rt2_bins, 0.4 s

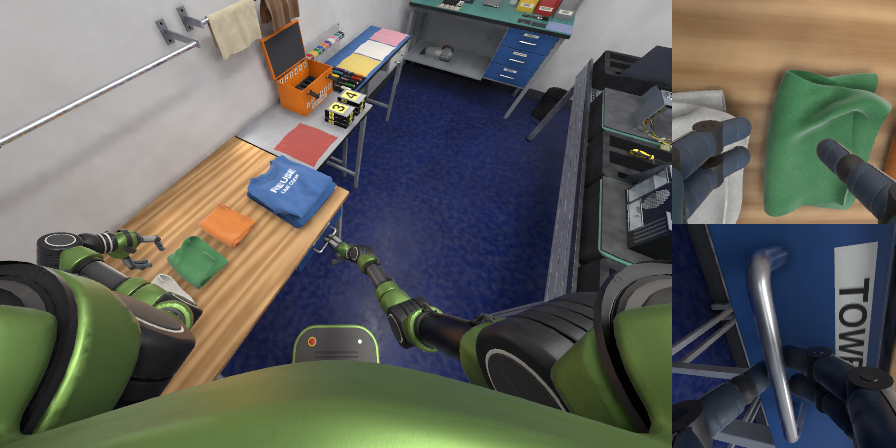R 556 38 728, 63 71 -31, 21 23 95, 5, tips 0 -14 145, 12 5 146, -12 10 146. L 397 647 940, 7 -5 -100, 83 -55 9, 46, tips 0 32 146, 12 -31 147, -12 -31 147. Base. Head 0 60. Camera 100 2 1681, 50 0 -87, 0 -100 0

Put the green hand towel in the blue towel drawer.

0 128 128 128 128 128 128 255 128 144 117 128 116 121 128 116 121 128 128 128 128 128 128 162 128 128 128 128 128 128 128 128 128 128 128 128 128 128
